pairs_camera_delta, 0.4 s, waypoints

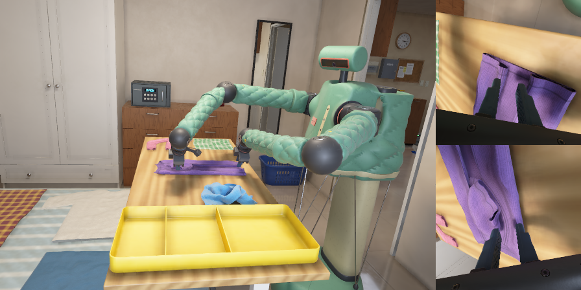R -188 95 1399, -14 59 80, 8 81 -58, 23. L 107 87 1519, -15 58 80, 7 81 -58, 24. Base. Camera 546, 7 -96 -28

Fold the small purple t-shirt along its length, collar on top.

R: position x=+6 y=-23 z=-29 rotation rx=-12.0 ry=-0.3 rz=-1.8 | L: position x=+6 y=-22 z=-29 rotation rx=-12.3 ry=-0.3 rz=-2.0 | base forward=+0 left=+0 turn_left=+0.0
